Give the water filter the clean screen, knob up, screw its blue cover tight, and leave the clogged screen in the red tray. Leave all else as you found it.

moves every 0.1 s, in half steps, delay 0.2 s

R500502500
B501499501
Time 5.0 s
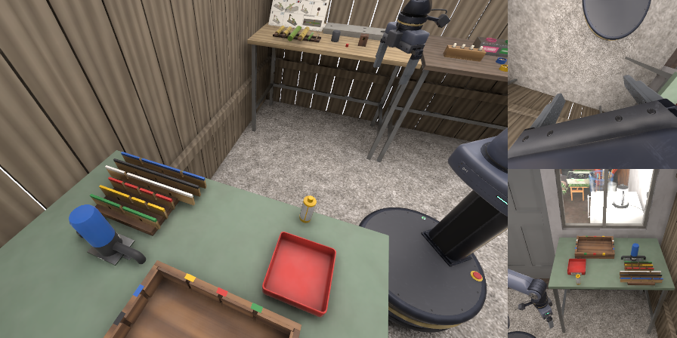C546 R609584431501600500528500404110e672491388

B503495504
B507489509
B511483514
B514478518
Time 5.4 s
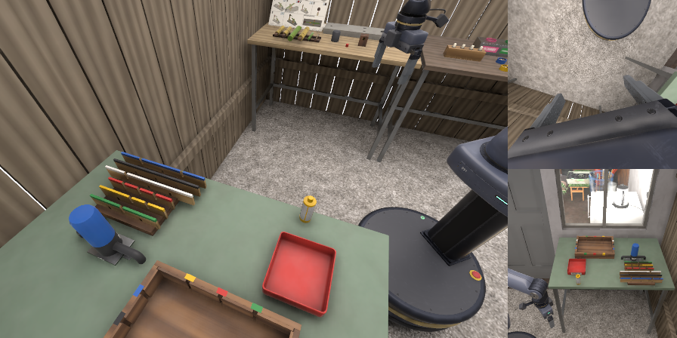C546 R606584431500600500529500404110e670491389

B517474522
B520469526
B523465530
B526461533
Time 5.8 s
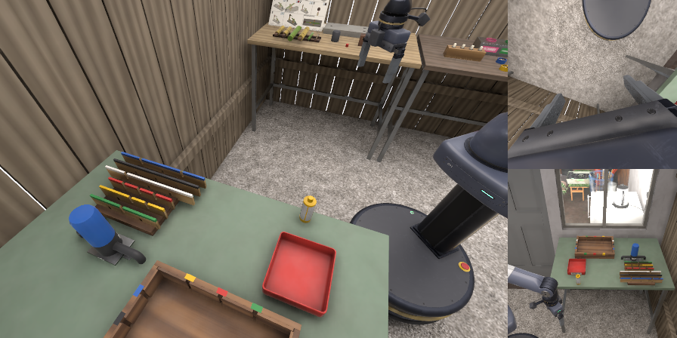C546 R593584433500600500535500406110e659491395

B529457537
B532453540
B534451542
B536447545
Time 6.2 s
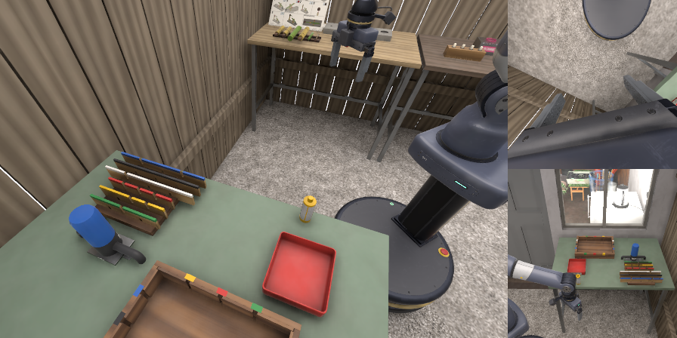C546 R567584434500600500547500412110e640491404

B537446546
B538444549
B540442551
B541441551
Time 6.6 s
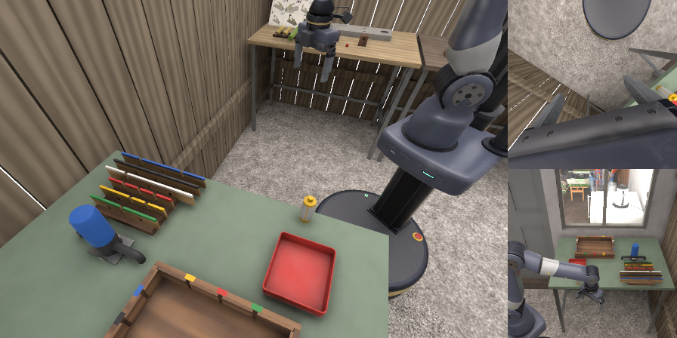C546 R540584432500600500558500418110e614491412

B541441550
B541441551
B540441551
B540441550
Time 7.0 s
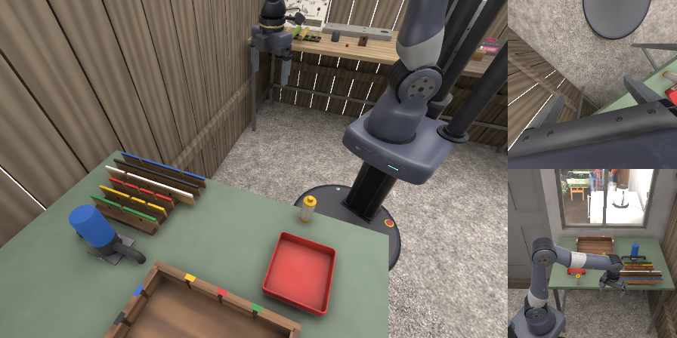C546 R505584423500600500571500430110e585491416

B540443549
B538446547
B536447545
B534450543
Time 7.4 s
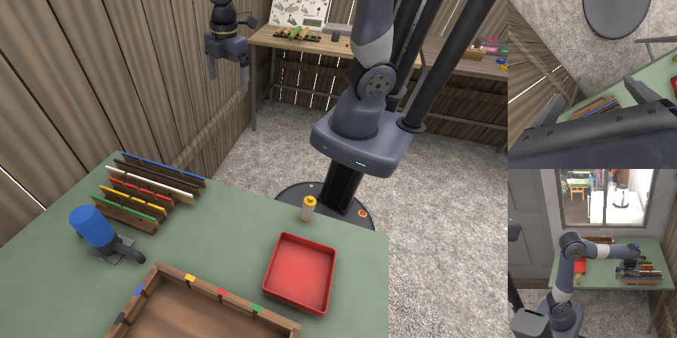C546 R480584413500600500580500440110e556491416

B532452541
B529456538
B527460534
B525464531
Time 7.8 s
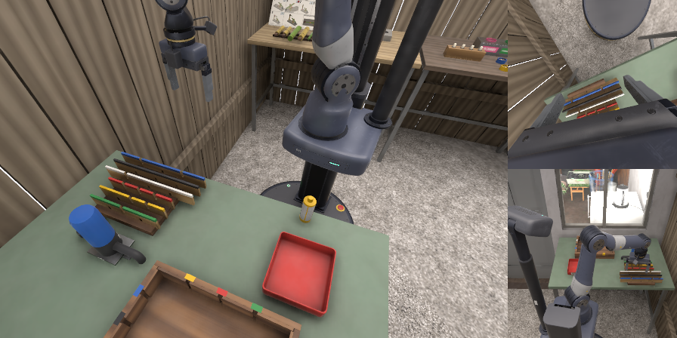C546 R457584400500600501587500450110e533491413

B521468527
B517473523
B514478519
B511483514
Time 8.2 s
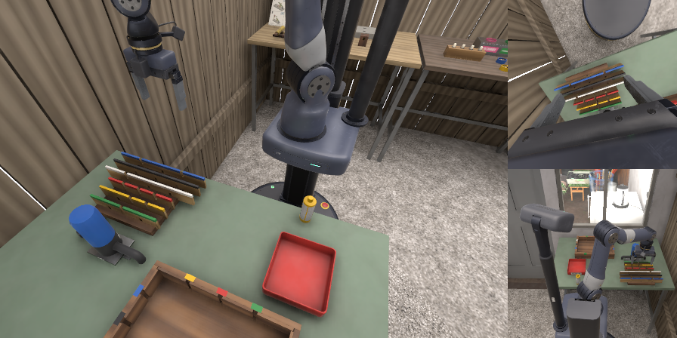C546 R443584390500600501591500458110e517491409

B507488510
B504493506
hold
hold
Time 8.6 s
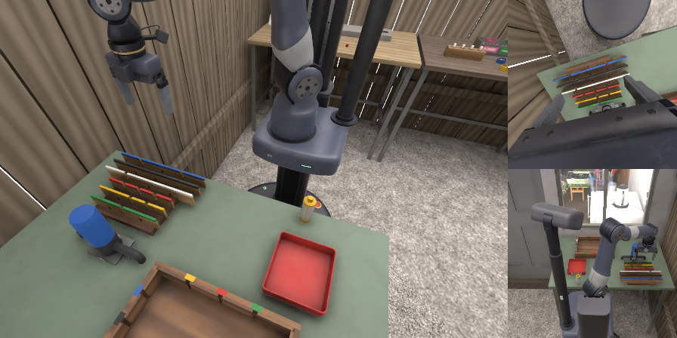C546 R438584385500600501592500461110e511491407

hold
hold
R491506476500536500474
R481512452500572500500
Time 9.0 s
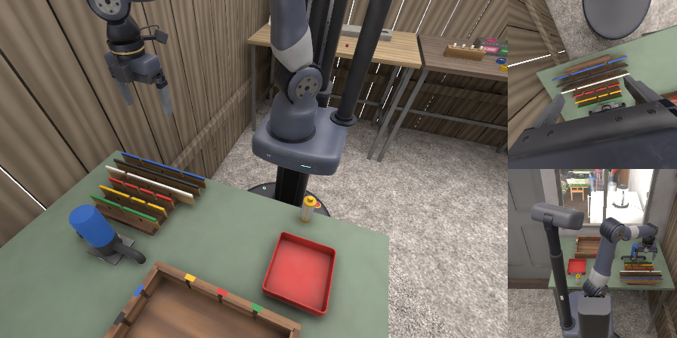C546 R438584385500600501592500461110e511491407

R476516439500588500500
R477514436500594500500
R476514434500598500500
R477516436498600501500
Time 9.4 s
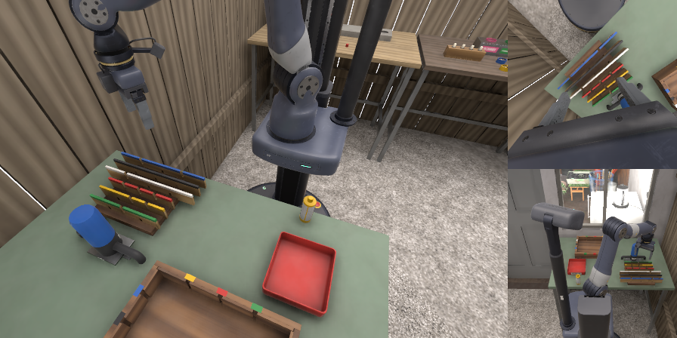C546 R433587371500600501544501410084e504494402

R477516436498600501500
R475514437500598500500
R475514437500598500500
R476514439498598501500
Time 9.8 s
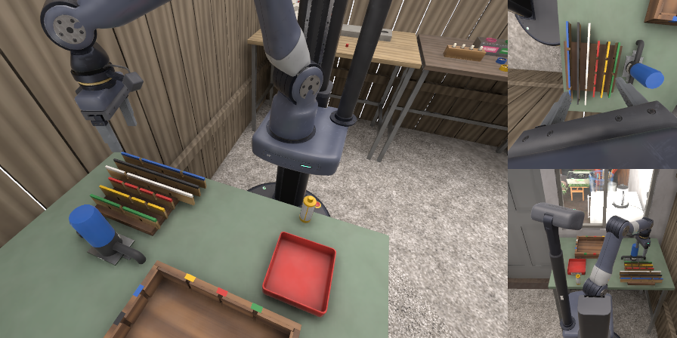C546 R428590359501600501479501402084e496499394

R478514438498600501500
R477514436500598500500
R477514436500598500500
R476516439498600501500
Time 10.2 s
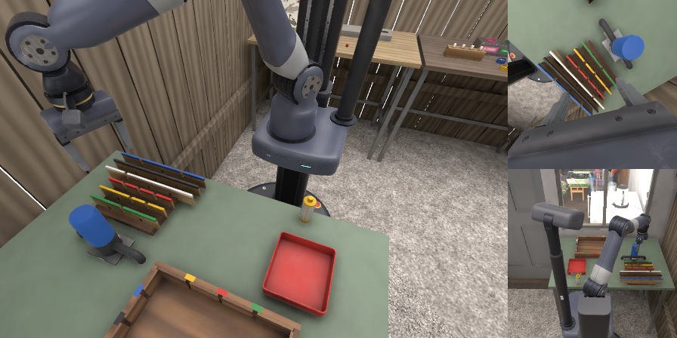C546 R422593343501600501413501450084e489505386

R477514440498598501500
R477514440500598500500
R479518442500598500500
R481526445500594500500
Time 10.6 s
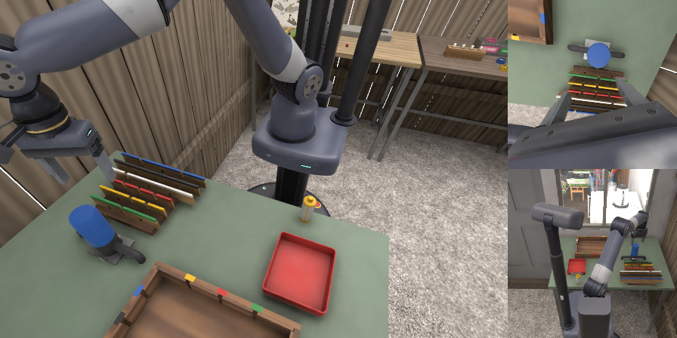C546 R417595331501600500401501513084e483514378

R485536461498572501500
R491542478499542503500
R496528491501520502500
R499510498500506500500
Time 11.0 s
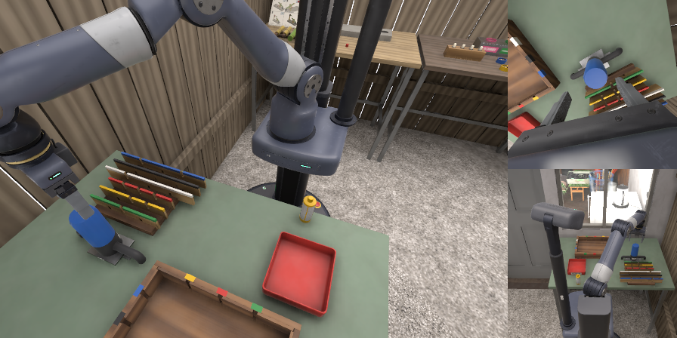C546 R414602322500600500422500562084e479522371

hold
hold
hold
hold
